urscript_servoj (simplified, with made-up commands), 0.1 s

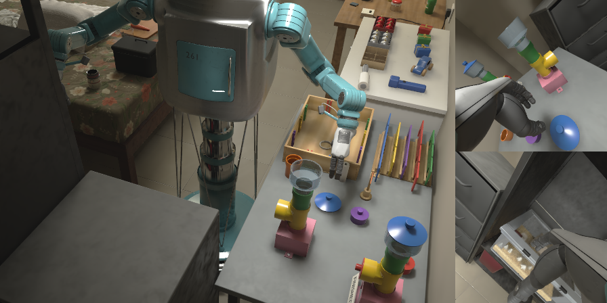R joints -21 53 31 130 54 -75 16, 360 -424 272, 0 0 -100, 100 0 0, 96, tips 15 -12 123, 21 106 124, 4 106 125. L joints -36 15 49 129 52 -70 -20, 224 464 168, 0 0 -100, -100 -9 0, 41, tips 15 -19 125, 21 -75 125, 4 -75 126. Torso joints 394. Base. Camera 1321 453 1112, -73 -23 -64, -31 95 2
right: servoj([-0.3710, 0.9293, 0.5424, 2.2616, 0.9341, -1.3117, 0.2845])
right: rq_move(0)
right: set_thumb([0.015, -0.012, 0.123])
right: set_index([0.021, 0.106, 0.124])
right: set_middle([0.004, 0.106, 0.125])
left: servoj([-0.6201, 0.2549, 0.8572, 2.2560, 0.9013, -1.2277, -0.3496])
left: rq_move(145)
left: set_thumb([0.015, -0.019, 0.125])
left: set_index([0.021, -0.075, 0.125])
left: set_middle([0.004, -0.075, 0.126])
set_torso([0.394])
set_base([0.000, 0.000, 0.0000])

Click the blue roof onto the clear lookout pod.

right: servoj([-0.3711, 0.9296, 0.5433, 2.2625, 0.9344, -1.3125, 0.2850])
left: servoj([-0.6165, 0.2147, 0.7896, 2.1160, 0.8994, -1.1046, -0.4991])
left: rq_move(142)
left: set_thumb([0.015, -0.018, 0.125])
left: set_index([0.021, -0.076, 0.125])
left: set_middle([0.004, -0.076, 0.126])
set_base([0.000, 0.000, -0.0002])
